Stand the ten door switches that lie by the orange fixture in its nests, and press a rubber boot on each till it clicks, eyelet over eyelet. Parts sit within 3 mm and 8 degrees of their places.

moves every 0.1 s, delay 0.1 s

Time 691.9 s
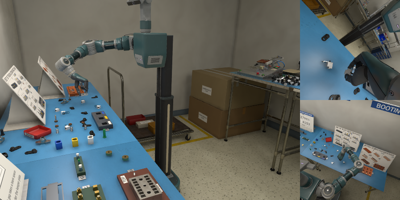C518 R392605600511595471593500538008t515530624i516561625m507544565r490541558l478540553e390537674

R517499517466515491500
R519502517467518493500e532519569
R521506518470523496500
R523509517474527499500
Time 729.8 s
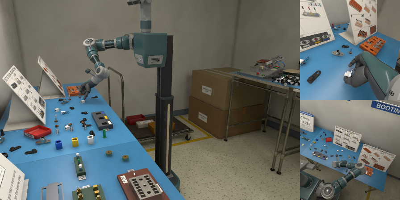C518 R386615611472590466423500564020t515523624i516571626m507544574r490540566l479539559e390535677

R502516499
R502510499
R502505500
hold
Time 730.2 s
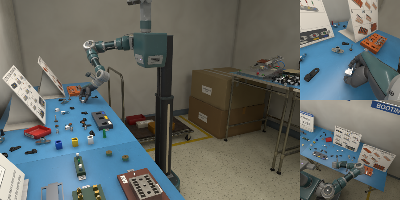C518 R386620611471590467424500565020t515523624i516571626m507544574r490540566l479539559e391539675

hold
hold
R501499499t500503500i500496500
Rt500505500i500493500
Rt500505500
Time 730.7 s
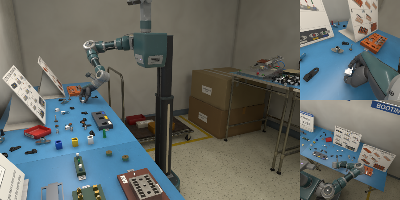C518 R386621611471590467424500565018t515524624i516569626m507544574r490540566l479539559e391539675

Rt500505500i500493500
Rt500504500i500493500
Rt499504500i500493500
Rt500503499i501495498
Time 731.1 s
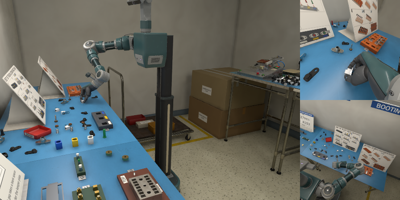C518 R386621611471590467424500565009t515529625i515562627m507544574r490540566l479539559e391539675

Rt501508497i502491496m500500499r500500498l500500499
Rt501514496i502486495m500500497r500500497l500500497
Rt502515495i502486495r500500497
R501498499m500500497r500500497l501500497
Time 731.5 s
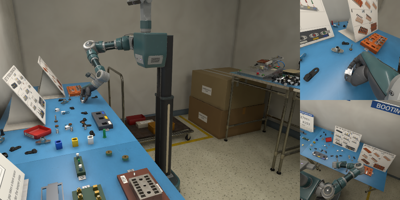C518 R386621611471590467424500565008t515529624i516560625m507544572r490540564l479539557e391539675

R501487499500499500500m500500497r500500497
R501476500501500499500t501514496m500500497r500500497l501501498
R505473508505508495500m500500497r500500497l500500498
R509476516510516490500
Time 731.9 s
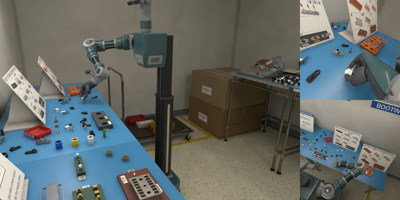C518 R386614612472591468424500565008t515530624i516560625m507544568r490540560l479540555e390536676

R511479521513523485500m500500497r500501497l500500498e498483496
R511479523514527481500
R509480523513530479500m500500497l500501498
R508483522510531478500
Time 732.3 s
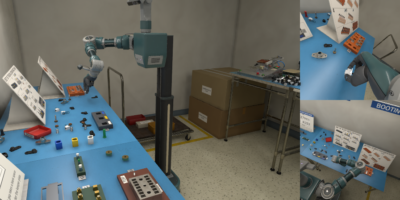C518 R391606622487599492451501587008t515530624i516560625m507544565r490541557l479540552e390530676

R507487521507531478500m500501498r499501499l500501499
R506489520505531478500
R504491518502532478500
R503493517500532479500r500502499l500501500
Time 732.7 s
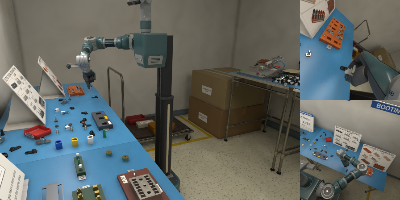C518 R394600631518598501494501600008t515530624i516560625m507545563r490542556l478541551e391530681

R504495516497532480500
R504497516495532481500
R504499515493532482500
R505501513491532483500e508475527
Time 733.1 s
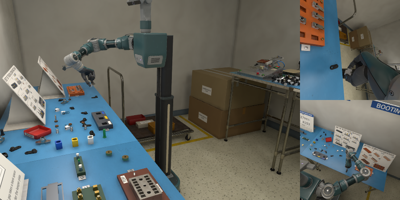C518 R396598637541589481540500592008t515530624i516560625m507545563r490543556l478542551e394533693

R506502511489533485500e510470529
R505502509488535487500
R507505509487534489500
R509507506486534491500
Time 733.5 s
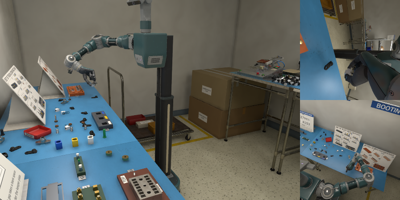C518 R397599640542574448578500562008t515530624i516560625m507545563r490543556l478542551e399528707

R510509501485534493500
R512511496486535495500
R514514490486535498500
R516516484487536500500
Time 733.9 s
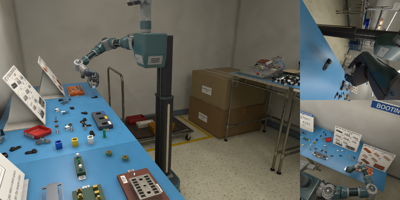C518 R400602639513558420599500516008t515530624i516560625m507545563r490543556l478542551e412533725

R519519475489536501500
R521521467491536502500
R521521461494532502500
R520520460497527501500
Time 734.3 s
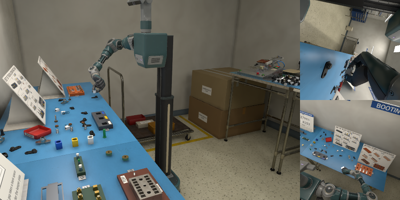C518 R405610628469546417594500465008t515530624i516560625m507545563r490543556l478542551e423536735

R518516465499520501500
R515513475500513501500
R510511486
R505512494t502515496
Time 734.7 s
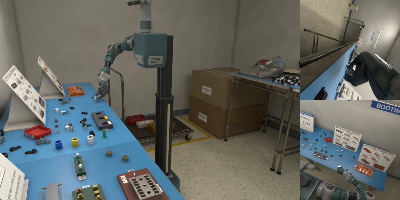C518 R410617617448545427581500442008t515530624i516560625m507545563r490543556l478542551e423547732

R502508497
R502503498500500500500
hold
hold
